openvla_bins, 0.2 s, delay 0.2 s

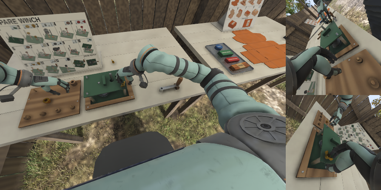R -90 -64 479, -12 42 90, -96 -27 0, 31, tips 12 18 104, 20 61 105, 5 62 105. L -395 -16 468, -4 50 87, -85 44 -29, 26, tips 13 -20 105, 20 -59 106, 5 -59 106. Base. Camera 499, 4 -50 -87

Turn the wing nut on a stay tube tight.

137 133 126 128 128 128 100 128 128 128 128 128 128 128 128 128 128 128 128 128 128 128 82 128 128 128 128 128 128 128 128 128 128 128 128
